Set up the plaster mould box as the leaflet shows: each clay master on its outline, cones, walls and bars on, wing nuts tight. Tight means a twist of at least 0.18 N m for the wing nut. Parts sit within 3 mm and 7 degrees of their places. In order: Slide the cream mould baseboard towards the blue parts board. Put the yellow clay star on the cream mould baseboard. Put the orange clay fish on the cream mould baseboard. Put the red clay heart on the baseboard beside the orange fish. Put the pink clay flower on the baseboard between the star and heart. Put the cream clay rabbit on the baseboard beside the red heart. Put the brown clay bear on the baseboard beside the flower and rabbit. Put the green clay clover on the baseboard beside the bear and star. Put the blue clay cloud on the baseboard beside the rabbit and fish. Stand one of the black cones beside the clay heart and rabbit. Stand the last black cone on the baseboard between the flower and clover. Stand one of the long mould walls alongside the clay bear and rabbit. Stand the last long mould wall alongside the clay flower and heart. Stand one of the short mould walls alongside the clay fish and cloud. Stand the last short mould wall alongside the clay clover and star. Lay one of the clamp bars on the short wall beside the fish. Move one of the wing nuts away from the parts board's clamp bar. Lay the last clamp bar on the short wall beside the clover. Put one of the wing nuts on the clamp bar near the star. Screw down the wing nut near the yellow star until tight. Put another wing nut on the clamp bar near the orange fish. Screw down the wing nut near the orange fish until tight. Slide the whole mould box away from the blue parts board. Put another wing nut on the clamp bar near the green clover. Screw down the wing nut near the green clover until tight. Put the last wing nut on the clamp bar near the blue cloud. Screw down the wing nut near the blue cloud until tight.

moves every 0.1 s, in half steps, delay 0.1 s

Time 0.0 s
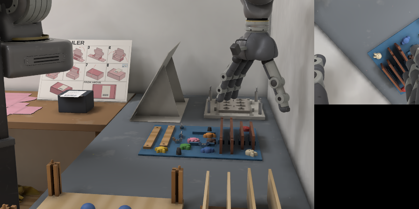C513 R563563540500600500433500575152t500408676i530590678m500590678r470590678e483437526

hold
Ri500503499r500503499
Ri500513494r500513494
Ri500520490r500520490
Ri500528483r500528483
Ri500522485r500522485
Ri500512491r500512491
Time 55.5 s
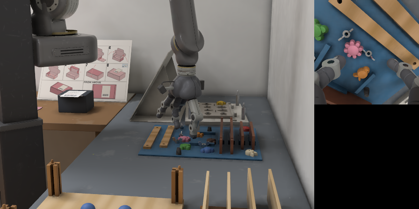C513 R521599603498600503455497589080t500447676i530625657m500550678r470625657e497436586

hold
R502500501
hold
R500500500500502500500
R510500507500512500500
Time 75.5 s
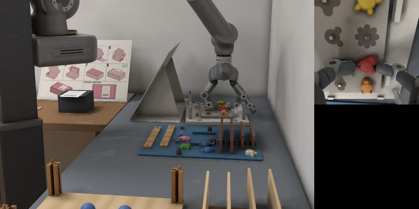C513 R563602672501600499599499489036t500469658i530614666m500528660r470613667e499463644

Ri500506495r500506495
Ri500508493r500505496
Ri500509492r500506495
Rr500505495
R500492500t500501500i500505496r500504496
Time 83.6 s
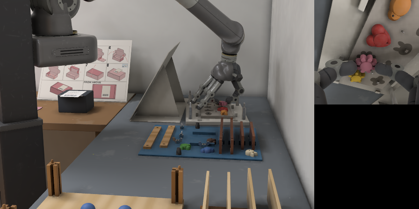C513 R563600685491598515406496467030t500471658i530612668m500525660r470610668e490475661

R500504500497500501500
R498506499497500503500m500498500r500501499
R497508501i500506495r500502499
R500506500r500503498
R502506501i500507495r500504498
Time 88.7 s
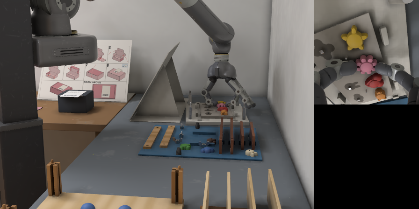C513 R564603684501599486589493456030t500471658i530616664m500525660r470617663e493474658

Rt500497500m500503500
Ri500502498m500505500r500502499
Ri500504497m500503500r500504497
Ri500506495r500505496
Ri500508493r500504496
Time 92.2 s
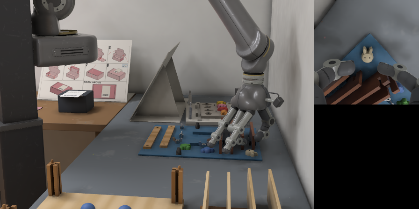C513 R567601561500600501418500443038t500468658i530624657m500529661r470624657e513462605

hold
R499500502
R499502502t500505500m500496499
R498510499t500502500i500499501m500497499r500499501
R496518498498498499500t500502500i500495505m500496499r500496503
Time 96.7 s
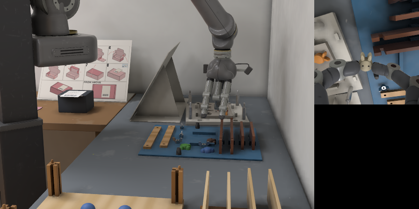C513 R554592638500600500468500405018t500477658i530611667m500518660r470610667e489448644

R479502621500472500500
R480510618500474500500
R483524606501476498500
R486536585503480499500
R491532557502488501500
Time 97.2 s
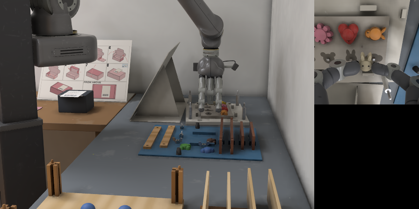C513 R548597668500600500491500400018t500477658i530611667m500518660r470610667e483454657

R496522529500494500500
R497510512
hold
hold
hold
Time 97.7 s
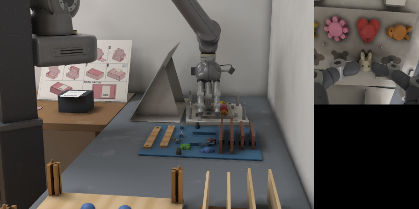C513 R548600672500600499494499400018t500477658i530611667m500518660r470610667e483457659

R503502499
R503504499501500503500m500498499r500501500
R500506500t500501499i500502499r500502499
R500508500i500503498r500503498
R500510500i500503498r500503498
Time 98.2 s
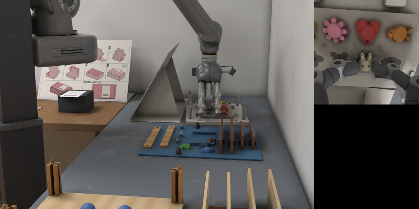C513 R548601672499600500494500400018t500477658i530613666m500518660r470612667e484458659

R500510500t500501500i500503498r500503498
Rm500498500r500503498
Ri500502498
Rr500502499
Ri500501499r500502499
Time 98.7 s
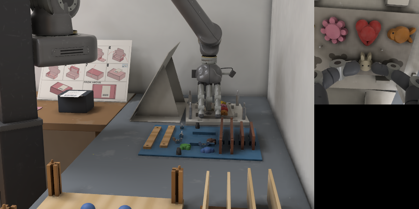C513 R548602672499600500494500400018t500476658i530615664m500518660r470615664e484459659

Rm500499499
Rt500501500m500499500r500499500
Rt500499500i500499501m500501500r500498501
Rt500497500m500502500
Rm500503500
Rm500504500r500501500
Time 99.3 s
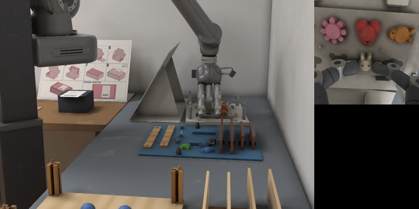C513 R548602672499600500494500400021t500475658i530616664m500519660r470615664e484459659

Rt500500499i500504497r500505497
Rt500501500i500507495r500506495
Ri500507494r500505495
Ri500505496r500505496
Ri500503497r500505496
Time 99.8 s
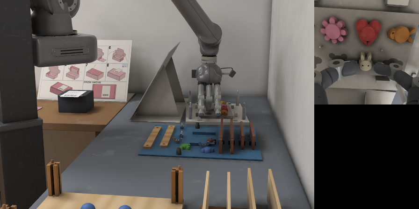C513 R548602672499600500494500400025t500475658i530621660m500523660r470618663e484459659

Ri500505496
Rr500504496
R500498500t500496500i500503497m500504500
R500486500t500488501i500501499m500512501e498488495
R499468497498502499500t500485507m500520513e492476492
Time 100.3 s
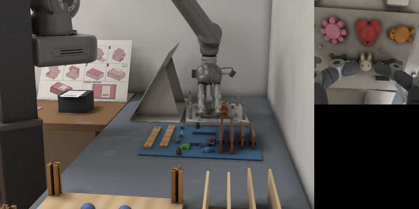C513 R548602672499600500494500400028t500473658i530625657m500525661r470624658e484458659

R499450487t500477517m500523517e485462489
R496438472500504500500
R492450438499510502500m500508506
R487470403499514502500
R486490383499518502500
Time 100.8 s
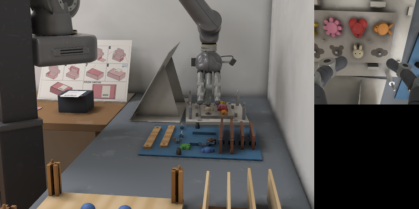C513 R547590665500600499490499401077t500449675i530625657m500550677r470624657e481448654

R484504378499518502500
R484510378497518501500t500500499
R484510378498518499500t500499500
R484510378498518499500
R484510378497518501500
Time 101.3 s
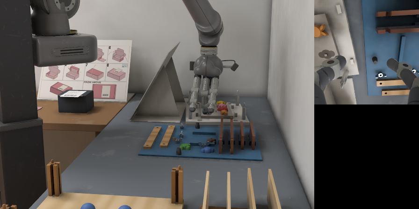C513 R543590632499600499473499404079t500448675i530625657m500550678r470624657e486440640

R484512378497518501500
R484510380500520500500
R484510378500520500500
R484510378497518501500
R487510388497516501500
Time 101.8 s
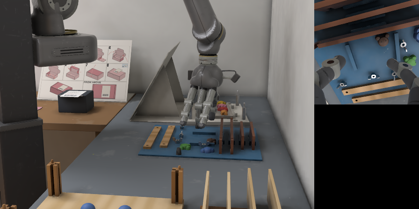C513 R538593594499600499454498411080t500447676i530625657m500550678r470624657e496439618

R487508403498514499500
R489506428498510499500
R495502456497506501500
R499500482497504501500
hold
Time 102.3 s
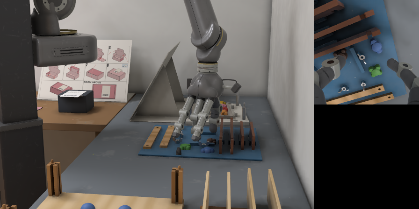C513 R535595574498600497445497416080t500447676i530625657m500550678r470624657e500440608

R498500499500500500500
hold
hold
R499512502
R499522502
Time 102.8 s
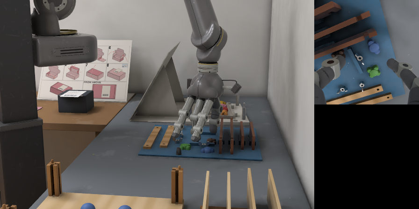C513 R535595574498600497445497416080t500447676i530625657m500550678r470624657e500441608

R499526502
R499526502
R499518508
R498504514
R495502517
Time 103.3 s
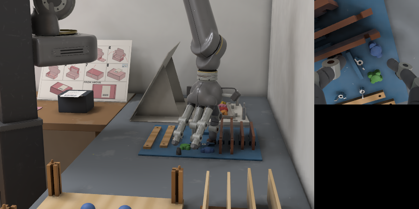C513 R535601575498600498445497417078t500449675i530625657m500550678r470624657e503444607

R496502520
R497502518t500498501
R496502516
hold
Rt500497501
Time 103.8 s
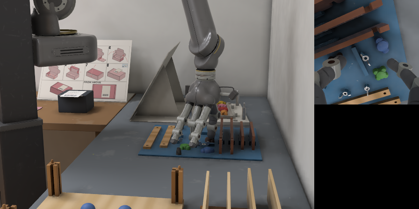C513 R534601578498600498445497417078t500449676i530625657m500550678r470624657e502443609

R500500500
R501494498
R501480498
R500468500t500500499
R498476499
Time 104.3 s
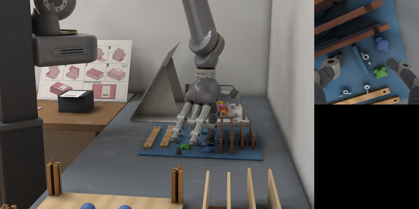C513 R534598578498600497445497416081t500446677i530625657m500550678r470624657e500441611

Rt500501499
R500500500
hold
R501500503t500504500m500496500
R503498508497494497500t500510491m500488488
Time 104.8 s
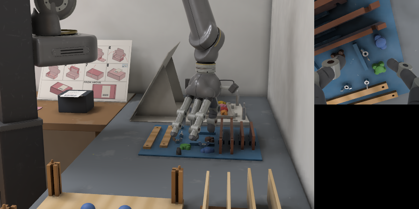C513 R534596578498600497445497416079t500447676i530625657m500550678r470624657e499440611

R507498518497484492500t500512487m500488487
R514496539493472486500t500512484m500488484
R518498555489462480500t500511488m500490491
R520514561487458479500t500508493m500490495
R519530552487462484500t500505497m500497499
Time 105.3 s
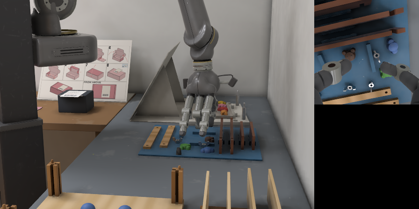C513 R538596588511599492467496406044t500464659i530625657m500532661r470624657e496437612

R513532530493478491500t500503500m500496500
R505528513498492495500t500503501
R499516502t500494505i500499501m500497499r500500501
Rt500499500i500495504m500496498r500495504
R500500500t500502499i500499501m500498499r500499501
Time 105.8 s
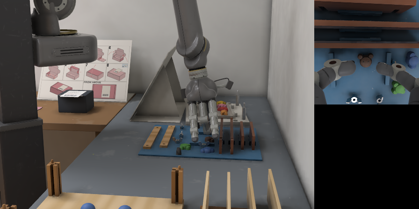C513 R540602594519598489481493402036t500467659i530625657m500526660r470625657e500440610

Rt500505498i500497503m500498500r500498502
R500502500i500494504m500499500r500500499
R499514497i500495504r500499501
R499524497500502500500i500504496m500502501r500504496
R498526499t500501500
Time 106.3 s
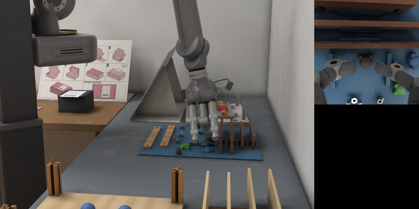C513 R540604593519598489480493402030t500471657i530618663m500524659r470620661e501443608

R500522500i500506495
R500512500
Rr500503497
R500500500
Rr500503497
R500500500t500504500m500496500r500505495
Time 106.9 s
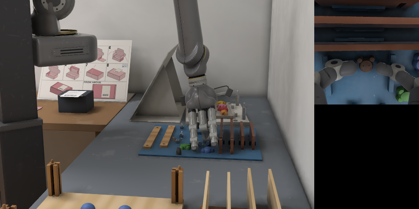C513 R540608593519598489480493402031t500471658i530625657m500526660r470619662e503445607

Rt500505500m500495500r500506495
Rm500495500
Rt500504500m500495500
Rm500495500
Rt500503500m500495500
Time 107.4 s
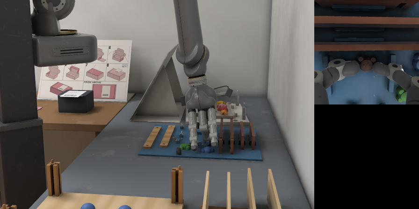C513 R540608593519598489480493402019t500477658i530625657m500519660r470624658e503445606

Rt500499500m500499500
Rt500500499i500496504m500498498r500498502
Ri500493506r500496504
Rt500502499i500493506m500496498r500495505
Rm500497499r500495504
Ri500495504
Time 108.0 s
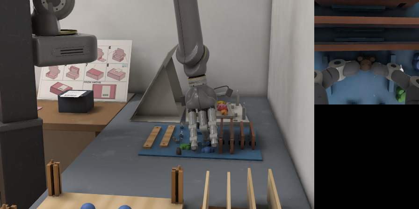C513 R540608593519598489480493402018t500476658i530619662m500518660r470620661e503445606

Rr500498502
R500498500
R500486500i500498501
R500470500
R500446504
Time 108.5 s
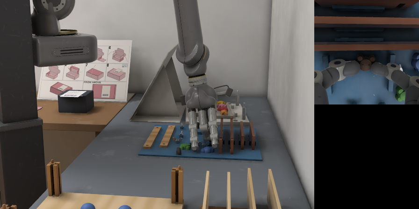C513 R540606593519598489480493402018t500476658i530614666m500518660r470617664e501442608

R501432513i500497502
R503438545500498500500
R506456579500494500500
R510480604499494502500
R512498616499494502500
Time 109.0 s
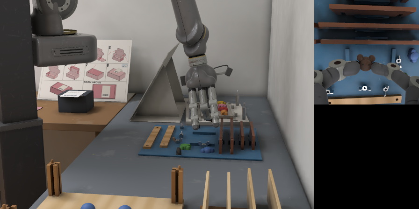C513 R541591606520598490482494402018t500476658i530611668m500518660r470617664e488435629

R512506620500494500500e462526595
R510508619501494498500e462528584
R510508619501492498500
R509508621500492500500
R510508619502494501500
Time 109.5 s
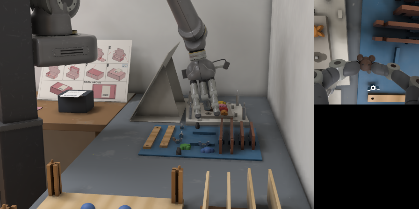C513 R544593639520598492488494401018t500476658i530611668m500518660r470617664e476444655

R511508618503494499500
R511508618501492498500
R510510619501492498500
R510516609503494499500
R509520591503494499500
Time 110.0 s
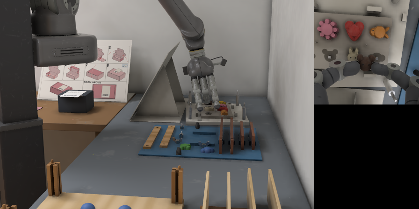C513 R547596673521598493495494400018t500476658i530611668m500518660r470617664e466457671

R506518563
R503514538
R502508516
R503502503
hold
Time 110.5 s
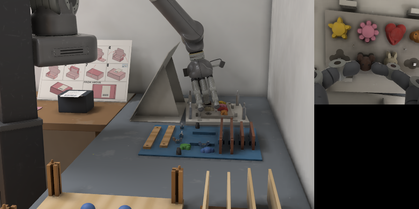C513 R548600685521598495497495400018t500476658i530611668m500518660r470617664e465463675

hold
R501502498497498501500
R501504498i500501499m500498500
R500504500497498501500i500502499r500501499
R500504500i500503498
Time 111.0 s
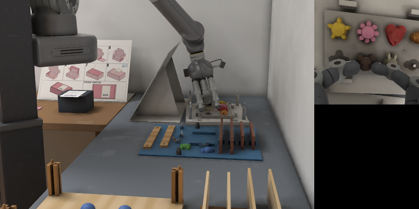C513 R549600685521598494498494400018t500476658i530611668m500518660r470617664e465464676

R500504500i500503498
R500506500i500503498r500499500
R500506500
R500506500i500502498
Ri500501499
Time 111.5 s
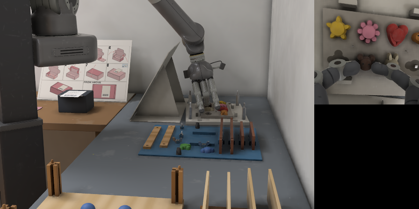C513 R549602685521598493498493400018t500477658i530616665m500518660r470616664e465465676

R501502498r500501500
Ri500502499
Rm500499499r500501500
Rt500501500
Rt500501500i500499501m500499500
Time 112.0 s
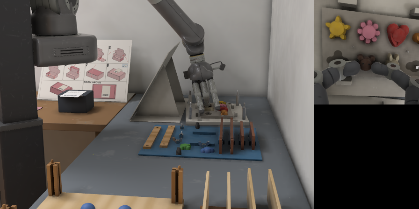C513 R549602685521598493498493400018t500477658i530618663m500518660r470618663e465465676

Rt500499500i500499500m500501500
Rt500498500i500500499m500503500r500501499
R500500500t500497500i500503498
Ri500504497m500503500r500500499
Rt500500499i500508493m500503500r500503497
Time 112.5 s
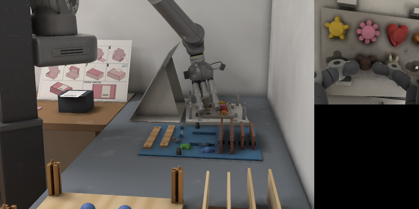C513 R549602685521598493498493400022t500475658i530614666m500520660r470617664e465466676

Rt500501500i500508493m500502500r500507494
Ri500505496
Ri500505496r500508493
Ri500505496r500508493
Rr500505496
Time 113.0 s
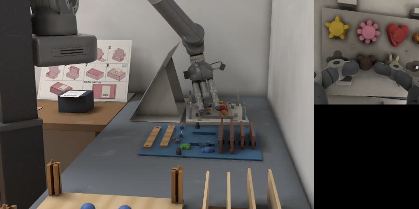C513 R549602685521598493498493400024t500475658i530622660m500523660r470619662e465466676

Ri500502498r500505496
R500498500
R500486500i500501499
R498470495500502500500
R495456476504510502500r500502498
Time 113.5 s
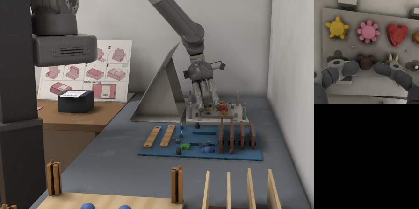C513 R549600685521598493498493400024t500475658i530624657m500523660r470623659e464463675

R488452451507520503500
R482466420511534505500
R475488396513546505500
R470504385515550506500r500503497
R469510383515550506500
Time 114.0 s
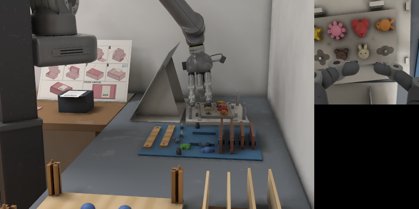C513 R543592665516599497468502405024t500475658i530624657m500523660r470623659e469448664

R469512383514552508500
R469512383513552510500
R471512384513550510500
R471512384512550512500
R469512383510550513500
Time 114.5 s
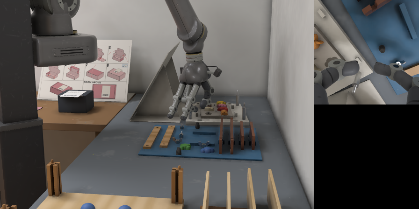C513 R535596633509599505426510433024t500475658i530624657m500523660r470622659e484441644

R469512385510550513500
R471514383510552513500
R471514383508552512500e548512427
R469514383507550514500e546516428
R469512385507550514500e544526436
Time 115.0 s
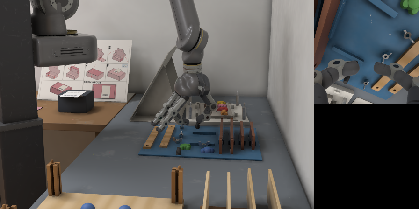C513 R527599604502599511404505473024t500475658i530624657m500523660r470622659e495442629

R475512396505544513500e541530444
R478514413503538512500
R485512439502526510500
R491506464500516504500
R495502485
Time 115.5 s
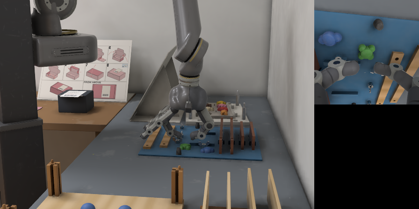C513 R520603577496598517401493513024t500475658i530624657m500523660r470622659e505450613

hold
hold
R500500500
Rt500497500m500504500
R500504500497504503500
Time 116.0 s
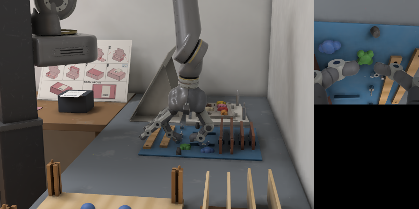C513 R520603576496599517401493515025t500475658i530624657m500523660r470622659e505450613

R501510503492510503500t500497500m500503500
R502518505490510502500
R500524504491506501500
R499524502496504500500
R500516500
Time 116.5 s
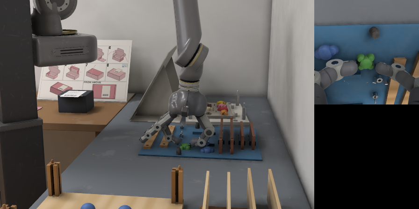C513 R520608576495599510403493522031t500472658i530624657m500526660r470622659e507455618

R500508500
R500502500
hold
hold
Rt500506501m500495500r500502498
hold
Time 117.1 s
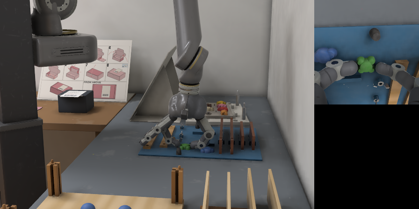C513 R520609576495599510403493522029t500473658i530624657m500525660r470622659e507456618

Rt500506500m500495500
Rt500501500m500498500
Rt500500499i500498502m500496498r500502498
Ri500494505r500499501
Rt500501499m500496498r500498502
Ri500495504r500498502
